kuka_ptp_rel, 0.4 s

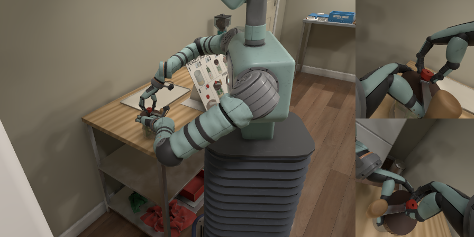R joints 40 68 -52 125 61 -71 69, 424 -208 146, -1 0 -100, 93 36 -1, 20, tips 12 23 104, 20 55 105, 5 56 105. L joints 54 12 -84 81 140 37 -22, 426 -201 104, 0 -93 -37, -100 0 -1, 81, tips 13 17 99, 18 -92 102, 4 -91 104. Torso joints 318. Base. Camera 185 883 779, 8 -84 -53, -100 -7 -4

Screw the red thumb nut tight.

R: PTP_REL {A1 3.02, A2 -15.27, A3 -1.07, A4 -0.95, A5 12.29, A6 -54.43, A7 66.74}
R: GRIP(4.4)
L: PTP_REL {A1 0.03, A2 -0.06, A3 -0.04, A4 0.01, A5 0.02, A6 0.10, A7 -0.07}
